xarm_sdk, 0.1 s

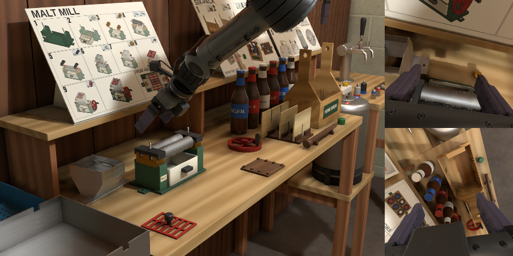R 396 -419 1174, 3 2 -100, -98 22 -2, 94. L 468 408 960, 66 3 -75, 5 -100 0, 94. Base. Camera -347 1329 1332, 57 -76 -30, -80 -60 0
right.set_servo_cartesian([396.4, -419.3, 1174.0, -178.8, 1.2, -102.7])
right.set_gripper_position(850)
left.set_servo_cartesian([468.5, 408.3, 959.8, -179.9, -41.2, 2.7])
left.set_gripper_position(850)
base.move(0.0, 0.0, 0.0)

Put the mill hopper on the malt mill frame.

left.set_servo_cartesian([482.5, 455.3, 950.6, -179.9, -41.1, 3.7])
